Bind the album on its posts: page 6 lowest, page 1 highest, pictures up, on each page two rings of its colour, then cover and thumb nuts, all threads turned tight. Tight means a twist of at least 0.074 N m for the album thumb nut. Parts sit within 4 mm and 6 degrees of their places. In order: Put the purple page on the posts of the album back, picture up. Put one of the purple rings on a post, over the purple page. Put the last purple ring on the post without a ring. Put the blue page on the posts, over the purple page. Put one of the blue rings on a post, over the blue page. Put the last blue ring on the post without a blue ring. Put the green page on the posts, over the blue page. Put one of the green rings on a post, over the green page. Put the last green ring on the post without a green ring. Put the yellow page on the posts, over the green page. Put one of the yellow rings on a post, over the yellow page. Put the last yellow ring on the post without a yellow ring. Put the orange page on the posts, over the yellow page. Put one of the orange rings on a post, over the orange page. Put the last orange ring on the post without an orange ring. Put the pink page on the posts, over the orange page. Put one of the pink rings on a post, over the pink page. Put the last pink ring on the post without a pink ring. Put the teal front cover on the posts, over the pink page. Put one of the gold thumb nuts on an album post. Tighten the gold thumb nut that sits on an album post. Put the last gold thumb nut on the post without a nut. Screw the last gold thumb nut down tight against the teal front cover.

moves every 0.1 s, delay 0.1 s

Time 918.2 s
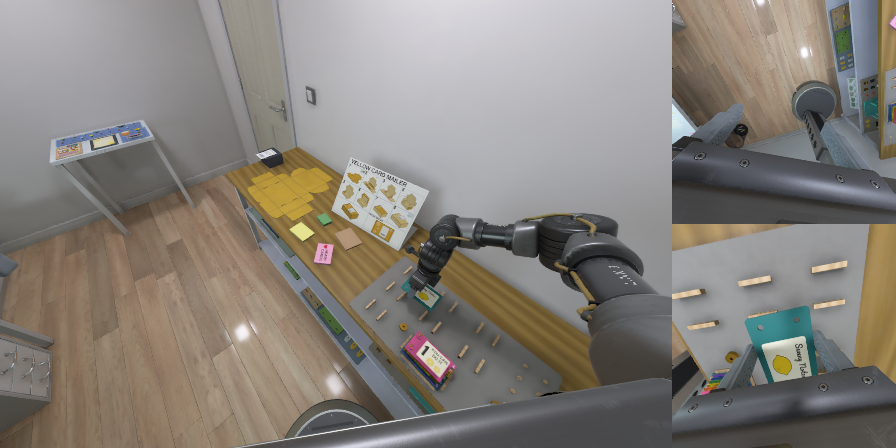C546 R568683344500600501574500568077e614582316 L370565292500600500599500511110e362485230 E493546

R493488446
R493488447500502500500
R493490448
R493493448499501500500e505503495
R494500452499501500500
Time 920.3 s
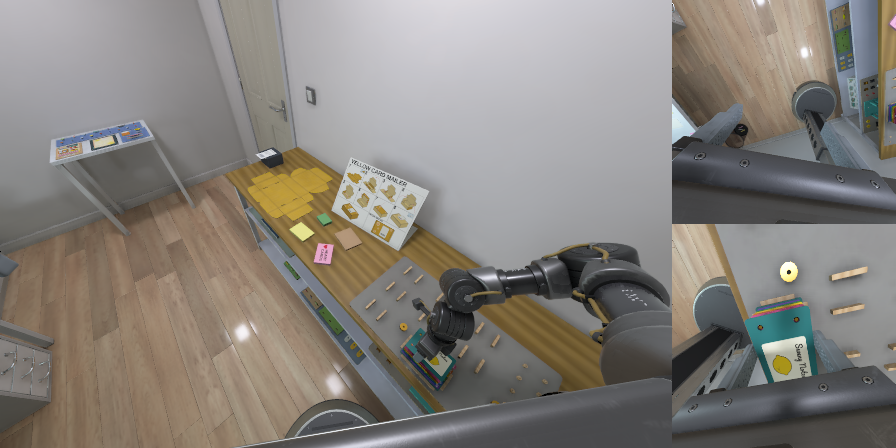C546 R563686301500600500576500565077e619591307 L370565292500600500599500511110e362485230 E493546

R500504500
R500504500
R500504500
R500503500
hold
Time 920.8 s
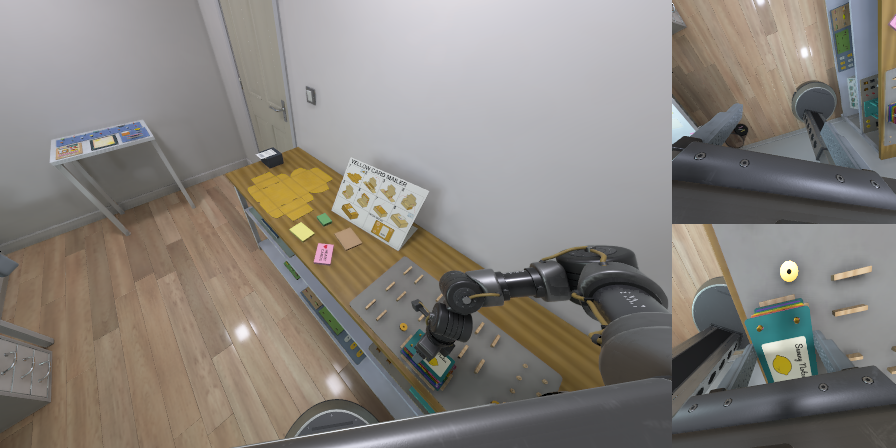C546 R563688301500600500576500565077e619592306 L370565292500600500599500511110e362485230 E493546

R500500499500501500510
R500500499500501500508
hold
hold
hold
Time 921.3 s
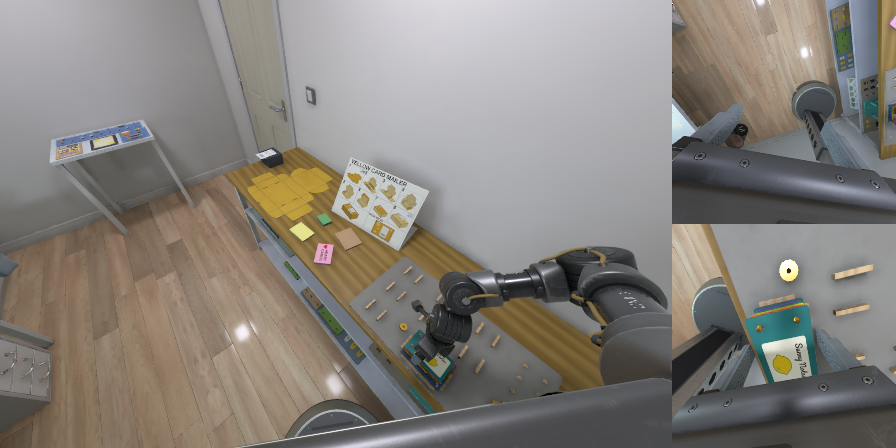C546 R563688301500600500577500564085e619592306 L370565292500600500599500511110e362485230 E493546

hold
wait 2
R500490500
R499480501
R498475505
R496476511500500500460
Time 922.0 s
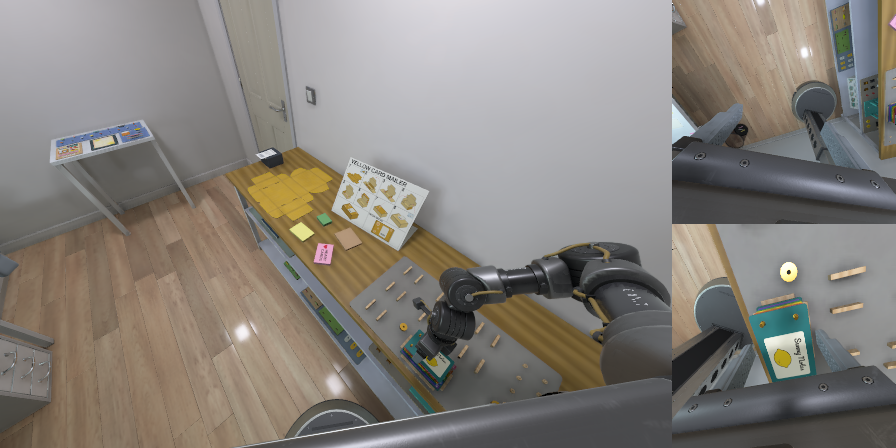C546 R562682302500600500577500564085e619588308 L370565292500600500599500511110e362485230 E493546

R492484522500500500460
R487494532500500500460e485490517
R485507537500500500466
R486517536
R490528526
